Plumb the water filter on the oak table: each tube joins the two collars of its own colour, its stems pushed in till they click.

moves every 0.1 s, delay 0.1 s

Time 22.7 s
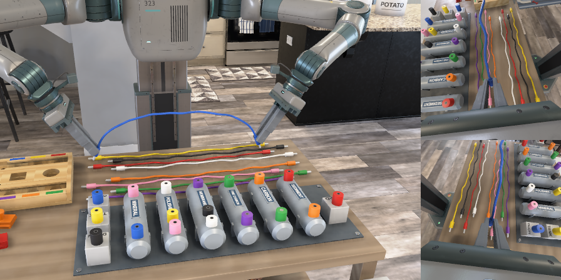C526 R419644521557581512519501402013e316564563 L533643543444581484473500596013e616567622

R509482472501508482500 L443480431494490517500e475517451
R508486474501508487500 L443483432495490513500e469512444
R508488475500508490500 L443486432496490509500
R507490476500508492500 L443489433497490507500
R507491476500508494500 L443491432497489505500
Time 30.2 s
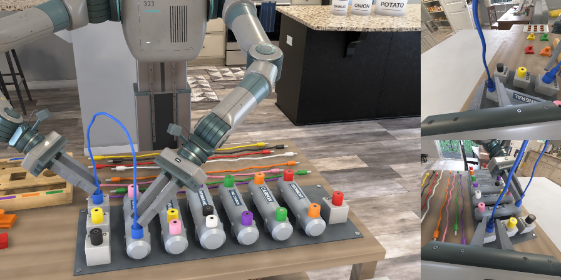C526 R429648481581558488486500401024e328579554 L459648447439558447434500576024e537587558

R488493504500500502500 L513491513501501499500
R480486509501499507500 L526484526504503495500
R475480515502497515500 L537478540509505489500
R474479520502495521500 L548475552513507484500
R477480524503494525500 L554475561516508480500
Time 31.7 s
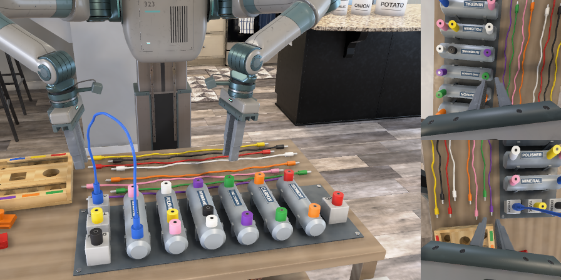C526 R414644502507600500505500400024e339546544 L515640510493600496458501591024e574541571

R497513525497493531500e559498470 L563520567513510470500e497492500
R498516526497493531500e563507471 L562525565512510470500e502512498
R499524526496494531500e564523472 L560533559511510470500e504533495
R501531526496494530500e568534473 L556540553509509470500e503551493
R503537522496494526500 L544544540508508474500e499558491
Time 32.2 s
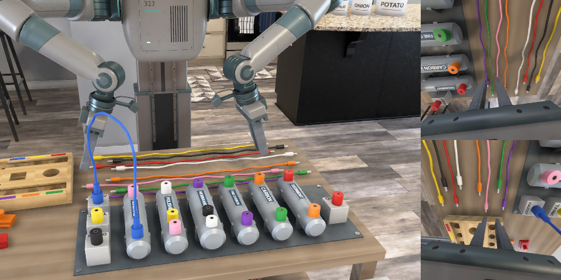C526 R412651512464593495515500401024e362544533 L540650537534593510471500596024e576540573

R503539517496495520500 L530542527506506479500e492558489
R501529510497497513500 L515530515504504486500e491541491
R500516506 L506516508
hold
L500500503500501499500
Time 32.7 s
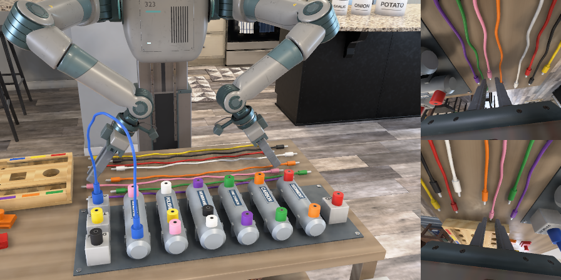C526 R413664517444582489520500402024e383557526 L550663545556582513478500598024e574558569

hold
hold
hold
hold
R499500501 L499500499
R498500501 L499501498
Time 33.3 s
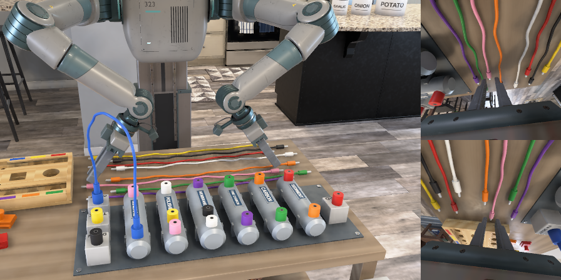C526 R413664517444582489520500402024e383557526 L550664546556582513479500598024e574559569

hold
hold
hold
hold
R500503500500501500495e500509499 L500503501500500500495
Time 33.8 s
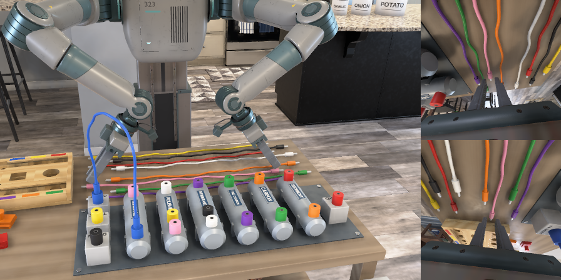C526 R413664517444582489520500402024e383557526 L550664545556582513478500598024e574559569

R501507500e499515500 L500508500500501500500
R501513500e496524501 L499513500
R500516501e497525501 L499516501
R500514500e499519501 L499514501
R499512501e503512500 L499512501
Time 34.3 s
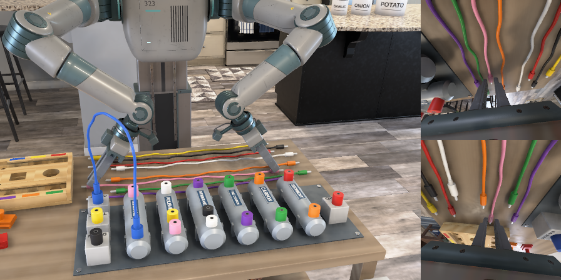C526 R413668517444582489519500402019e382563527 L550668545556582512479499598019e573562568

R500507501 L500507501
hold
hold
hold
R500500501500500500481 L500501501500500500481
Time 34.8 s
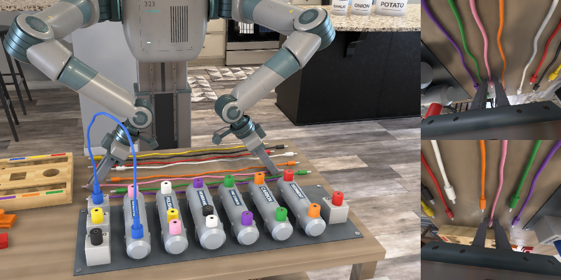C526 R413671517444582489519500402019e382565527 L550671545556582512479500598019e572564568

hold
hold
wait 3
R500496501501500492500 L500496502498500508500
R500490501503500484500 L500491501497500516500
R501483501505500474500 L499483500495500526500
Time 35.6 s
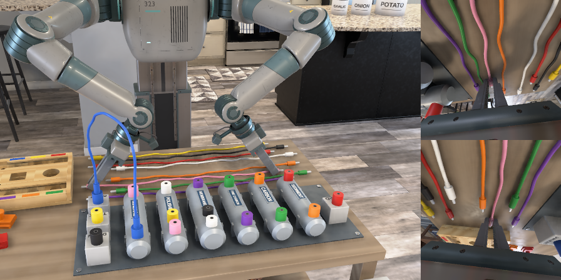C526 R413671517445583489519500402013e381565527 L550671545555583512479500598013e573564569

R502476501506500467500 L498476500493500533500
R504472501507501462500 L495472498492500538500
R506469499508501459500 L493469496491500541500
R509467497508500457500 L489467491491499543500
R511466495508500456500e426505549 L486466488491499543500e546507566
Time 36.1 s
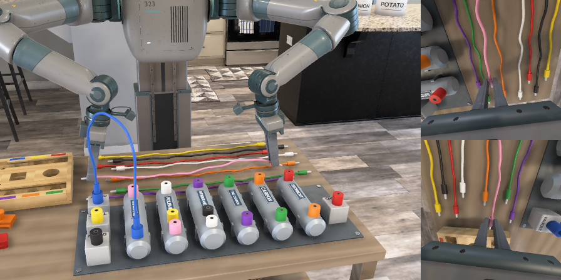C526 R414662517486599498519501402015e349559537 L549662544514599503480499598013e598558591

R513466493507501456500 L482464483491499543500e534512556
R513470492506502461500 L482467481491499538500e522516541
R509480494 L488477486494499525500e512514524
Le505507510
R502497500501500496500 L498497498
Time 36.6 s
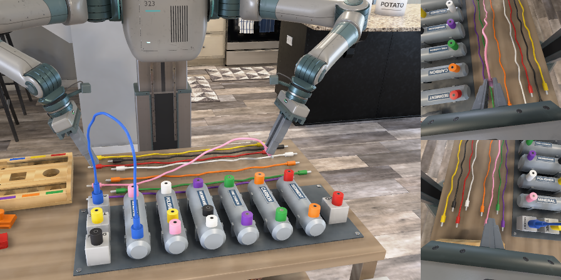C526 R419650515540591508518500402000e324562555 L542649538460591492479500598013e612562613

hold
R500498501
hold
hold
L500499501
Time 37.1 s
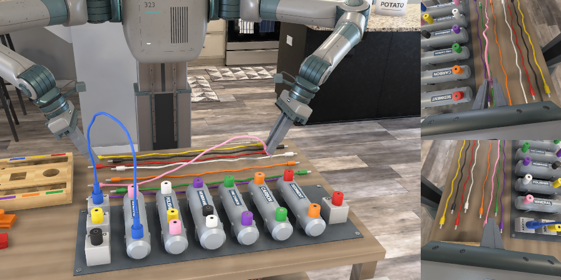C526 R419649514544590509518501402000e323563556 L542649537457590491479500598013e612562614

hold
R499500502499500504526
R498502502498501511500
R498504503497501520500
R497506503495502529500
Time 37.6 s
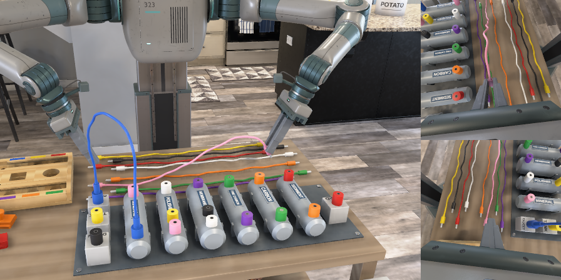C526 R419650514538592507517501402000e324563555 L542648537457590491479500598013e612562614

R497507504494502535500
R496508504493503539500e570477453
R495508505493503541500e583480452
R495509505493503543500e596485453
R496511506494503542500
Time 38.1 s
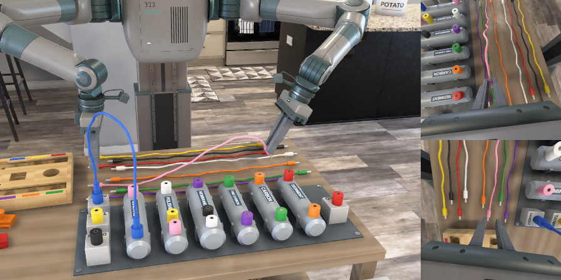C526 R418654516488599499514501401026e346554539 L542649537457590491479500598013e612562614

R497515506495503539500
R499520507496503531500
R500524506497502521500
R500522505498501512500
R499515503
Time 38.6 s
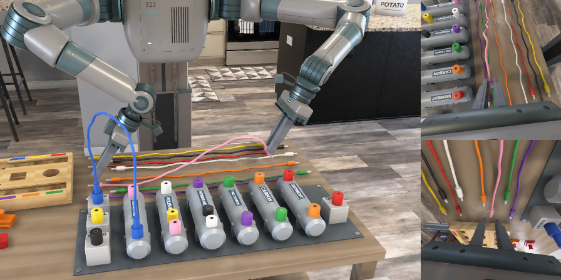C526 R417661518445583495509500400026e381557527 L542649537457590491479500598013e612562614

hold
hold
hold
hold
R500503500500498500493
R499508500500496500500
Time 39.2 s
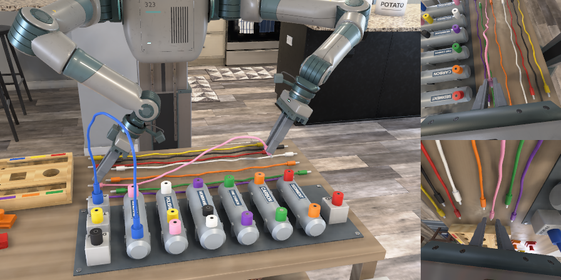C526 R417664518443582494510500400026e386561526 L542649537457590491479500598013e612562614

R499513500
R499516500
R499515501
R499512501
R499507501
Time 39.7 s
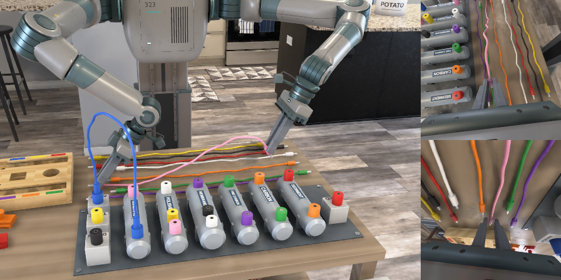C526 R417670518443582492513500401019e387564526 L542649537457590491479500598013e612562614

hold
hold
R499501501500500499481
hold
hold
R499501500500500500500
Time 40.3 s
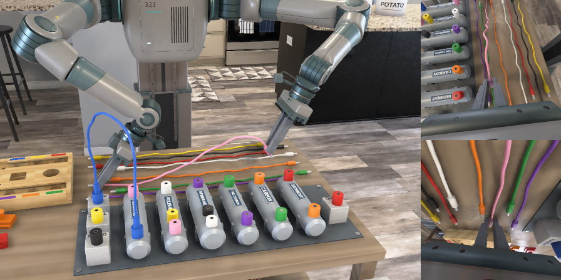C526 R417671518443582493513500401013e387565526 L542649537457590491479500598013e612562614

hold
hold
R500490499501500493500 L498493500499500502500
R501480499502500486500 L498488499499500504500
R502470498503500476500 L496484498498500508500
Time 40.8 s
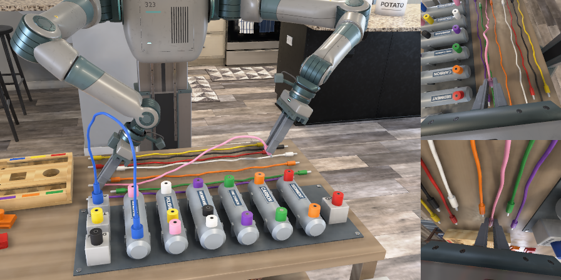C526 R418670518445583493513500401013e386565526 L542648537456589491479500598013e612562614

R503466499504500468500 L494483497498500510500
R506464498504500463500e410479529 L491483494497500512500
R510461495505500460500e410485536 L488483489497500513500
R514462493505501458500 L486484484497499513500
R516463490505501458500 L483485479497498513500
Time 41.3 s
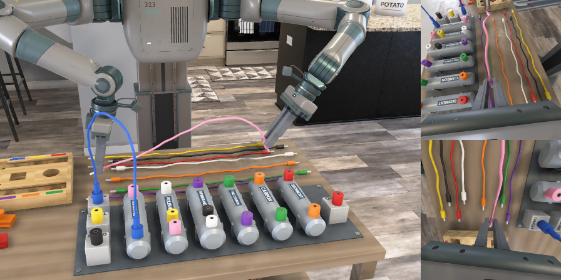C526 R420656517489599499513500401013e355555534 L539641534443581488479500598013e614564617

R517466489505502458500 L479486474497497513500
R518469487504503458500 L474486469497496513500
R519472485504504457500 L469486462496495513500
R520474483503505458500 L465486455496494513500
R520477481502506460500 L459486446496492512500
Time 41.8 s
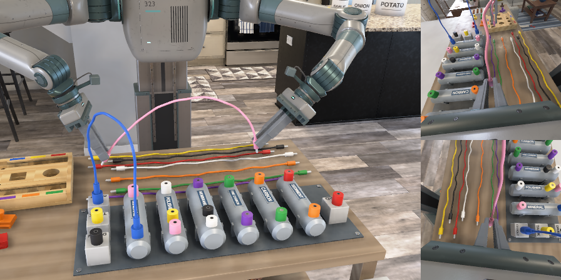C526 R428643512547588505510501401013e328561551 L530636522430569482474500597013e611569611

R520480481501507464500 L455486439496491511500e471512455
R519484481500508472500e492527512 L452488436496490508500e467510452
R518487483500508479500e498520505 L452490434497489506500e462506450
R518488485500508487500 L452492434498489503500
R518489487500508493500 L452494434499489502500
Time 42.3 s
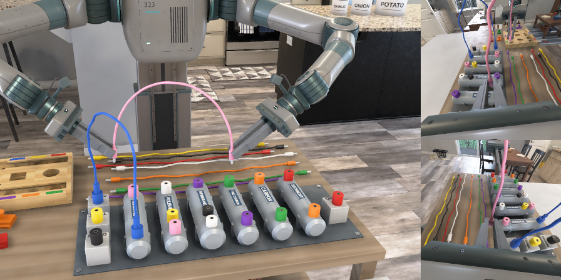C526 R436636504580560500500500400013e321573559 L511632496425559470463499593013e599574594

R518491487500507498500 L452496434499489501500
R518492486500507500500 L452499435499489500500
R518495484500507500500 L452503435499490499500
R519500481499506500500 L453508436499491499500
R519508476499505500500 L458515442499492499500
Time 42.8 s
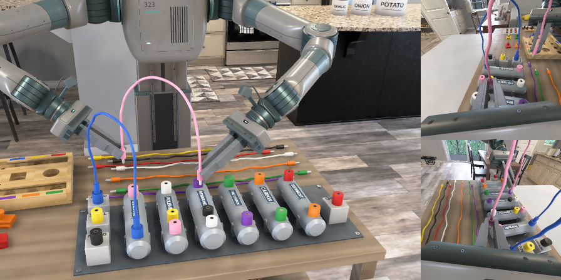C526 R443633498581558492490501401013e324573556 L492631468429558460450499587013e578575573

R519516474499504500500 L464522451
R515523477500503500500 L476526467499495500500
R510524484 L487526482
R505518493 L496519494
hold
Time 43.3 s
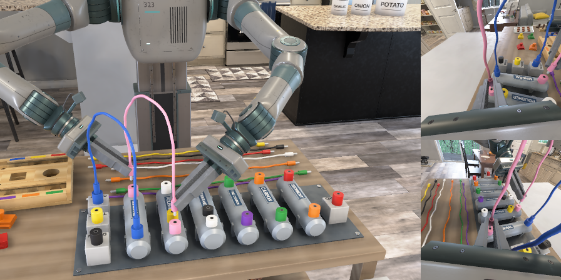C526 R449641488581557489486500401013e332577550 L480641451432557455445499583013e554582561

hold
L500499502500500499500
hold
hold
R501499501 L501499502
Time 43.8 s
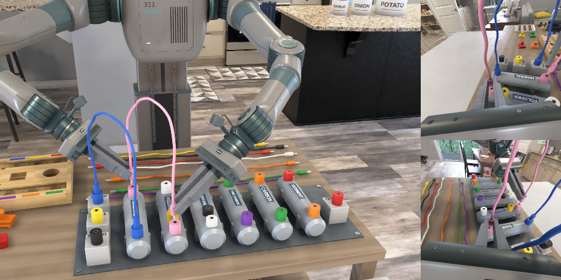C526 R449642488581557488485500401013e333579550 L479642451432558454444500583013e553584561

hold
hold
R502498502 L502498503
hold
L502498503
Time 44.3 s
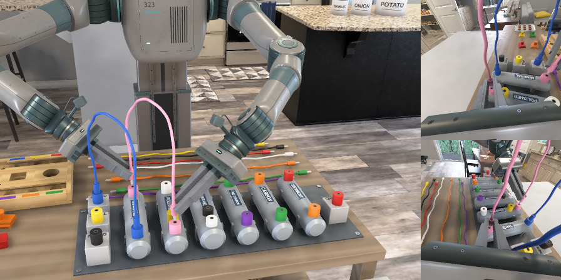C526 R450642488581557488485500401013e333579549 L480643451432558454444500583013e553584561

hold
hold
hold
R501500502 L500499502499500501500
R502503502 L501500501498500503500
R502505502 L501503501
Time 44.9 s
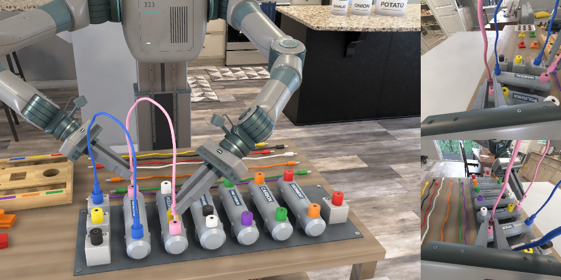C526 R450643488581557488486500401013e333579549 L480642452432557454444500583013e553584561

R502507501 L501505501
R501508501 L500507502
R500508501 L500508502
R500506501 L500506502
hold
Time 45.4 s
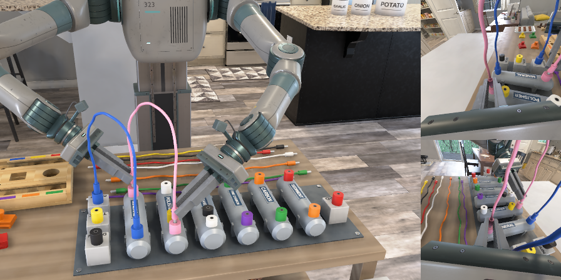C526 R450646488581557488486500401013e334581549 L480645451431555453444500583013e553588562

hold
hold
R501508502 L500509503
R501515502 L500516503
R501519502 L500520503
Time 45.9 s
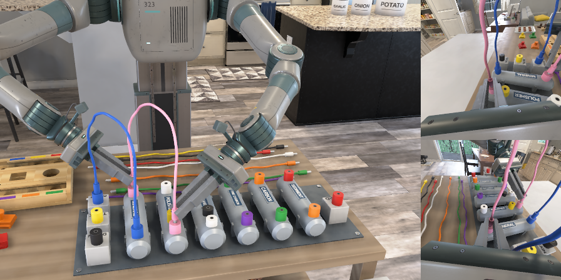C526 R450647488581557488485500401013e334582549 L480646451431555453444500583013e552588562

R501520502 L500520503
R501517502 L500520503
R501515502 L500518503
R501509502 L500511502
R501503502 L500501503
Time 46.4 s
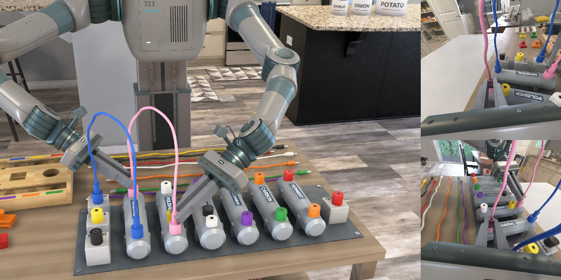C526 R450649488583555487485499401013e334586550 L480648451430553452444501583013e550592563

R501500502e503488494 L500498503
R501498502 L500497503
R501497502 L500496503
hold
hold
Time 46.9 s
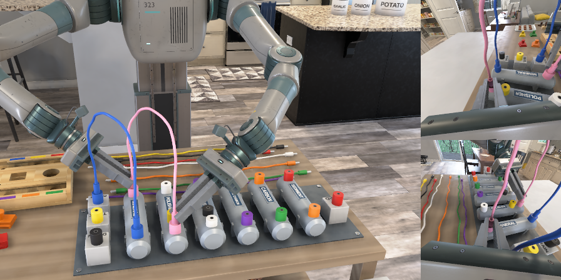C526 R450649488581557488486500401013e334582549 L480648451431555453444500583013e552590562

hold
hold
L501498503
hold
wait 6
R501497502500500500511 L501498503500500500511
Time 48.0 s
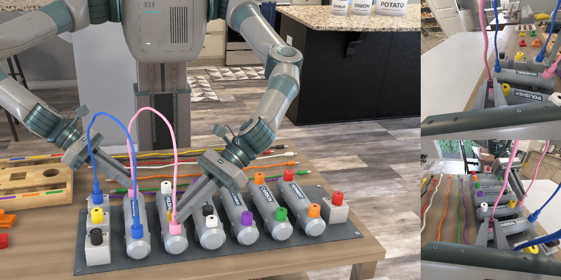C526 R450649488581558488485500401013e334581549 L480648451431556454444500583013e552590562

hold
hold
R495499503 L505496506
R488495505500500501500 L511492511500501499500
R478488512501498506500 L522485525503502495500
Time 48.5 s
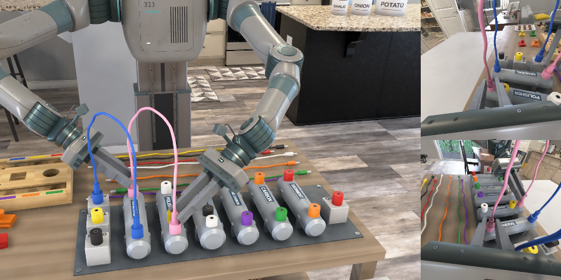C526 R449648488581558488486500401024e334581549 L480648452431556454444500583024e552589562

R471481522501496513500 L532480542507503488500
R468479533502495520500 L538477559511504483500
R468480541503494525500 L542479572513505479500
R470485545503494527500 L543484580514505477500
R472491545502494527500e501458498 L543490584514505477500e531428519
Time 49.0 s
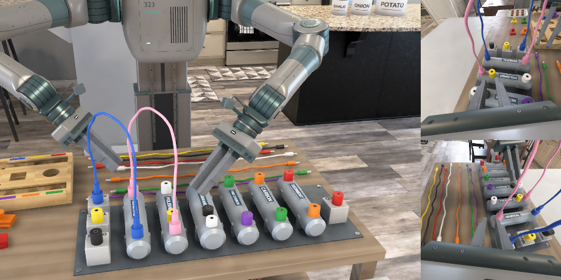C526 R438641499567574494491500400024e328567552 L493640471441572464448501585024e570571568

R473497543502494526500e505464496 L542496586514505477500
R475501542501494526500 L541501587514505477500
R477504542501494526500 L541503587513506477500
R478506542501493526500 L540505588513506476500
R479507542500493526500 L540507588512505476500e511472517
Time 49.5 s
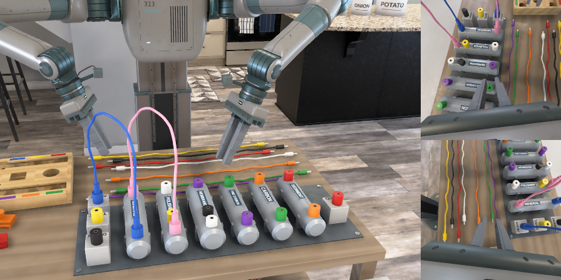C526 R427641516537593499500500400024e328553551 L509639506466592482454501589024e582543577

R480507541500493526500e528480481 L538508588512505476500e513488516
R481508542499494526500e534480478 L538509587512505476500e512495513
R481508542499494526500 L538509587512505475500e510502509
R481509542498494526500 L537511586511505475500e506506504
R481511542497494526500 L535513586511506474500e504514499
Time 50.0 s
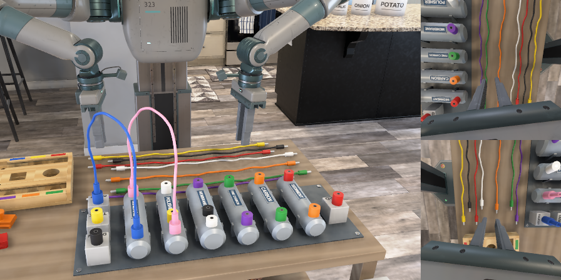C526 R419644533501600500509500400024e338545545 L524643542498600499461500592024e588535584

R481513543497493527500 L534516585510506474500e499519493
R481517545497493527500e566509468 L534519585510506474500e496529488
R481522545496493527500e568530468 L533524581510505473500e491544482
R482529544495494526500e573546471 L531531577509505473500e483554475
R485535538495494524500 L525536563508505475500
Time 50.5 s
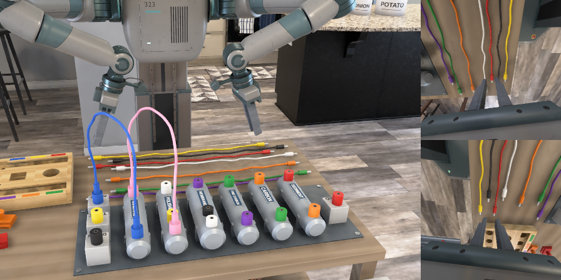C526 R411651551464593493518500402024e362545533 L538651576533594511468500595024e588544582

R489538528496495520500 L517538546507505479500
R493531517497496514500 L510531527505503485500
R497519509
L501507506
R499501502500500501500
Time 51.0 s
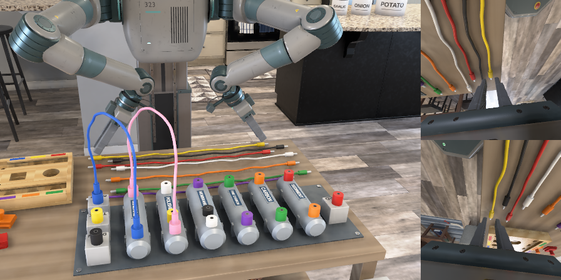C526 R407664560445582486524500403024e386564526 L544664590555582516473500596024e578563572

hold
R500500501
hold
hold
R499500501 L499500500
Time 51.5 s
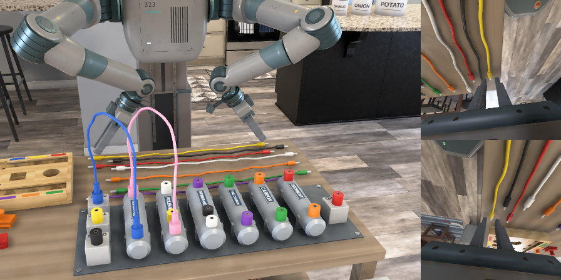C526 R407664560444582486524500403024e387565526 L544664591555582516473500596024e578564572

L498500499
hold
R499500500
hold
hold
hold
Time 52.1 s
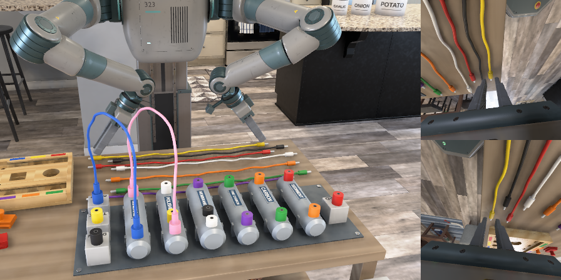C526 R407664560444582486524500403024e387565526 L544664590555582516473500596024e577564572

R500503501500501500495 L499503502500503500495
R500507501 L499507502500505500500
R500512501 L499513502500505500500
R500515501 L499515501e499518501
R500515500 L499515501e504522505
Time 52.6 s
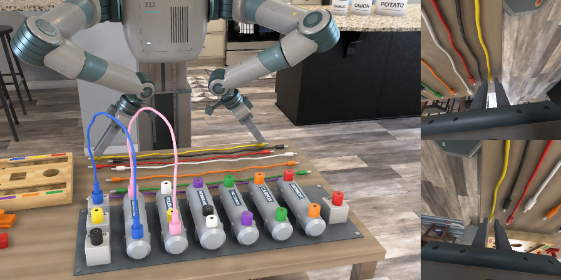C526 R407667560444582487523500403019e387567526 L544667591556582514477500597019e576566571

R500512501 L500512501e506521507
R500507501 Le505515506
L500503501
hold
hold
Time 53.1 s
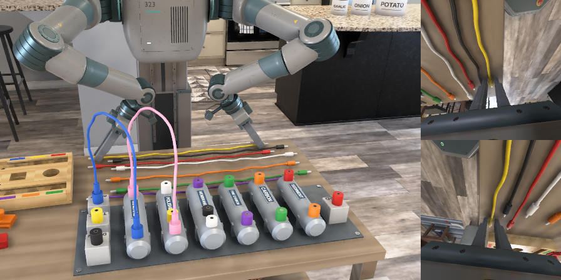C526 R407671560444582487523500403019e387570526 L543671590556582513477500597020e578572573

R500501501500501499481 L500501501500500500481
hold
hold
hold
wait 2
R500493500502500492500e471494504 L500493501498500508500
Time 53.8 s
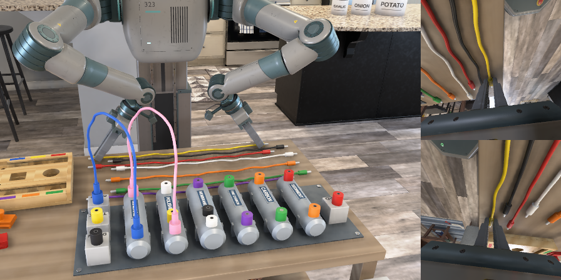C526 R407671560444582487522500403013e387570526 L543671590556582513478500597013e578573573

R500485499504500485500e440488509 L499484500496500515500
R500473496505500475500 L498473498494500525500
R500466494506500469500 L495465496493500530500
R501462490507500466500 L493463492492500534500
R503462485508500465500 L491462487492500536500
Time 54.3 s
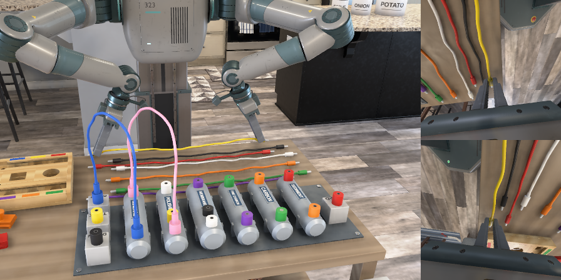C526 R407664558464593492522500403013e363564531 L543664590536593509477500597013e594563586

R504463479508500463500 L488463480491500537500e556477599
R506463473508501461500 L484462471491499539500
R507464466508503459500 L478463462490499540500
R508465460507504458500 L473464452489498542500
R509467453506505459500 L469467442489497540500
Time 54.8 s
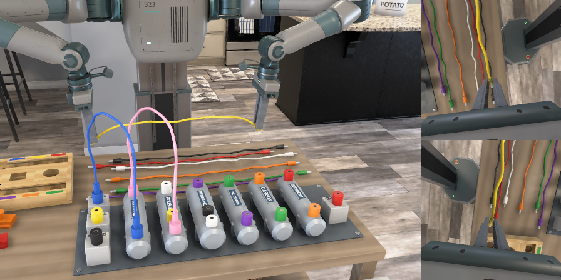C526 R409649550515599505522502402013e319555560 L538649581484599497477499597013e617554625

R509469447505506461500e475512536 L466470433489496538500
R509473442504507466500e488510516 L463473427490495533500
R509476439502508472500e500508499 L462477424492495527500
R509479439501508479500 L462480424493494520500
R508480439500508485500 L462483425495494515500e479510445
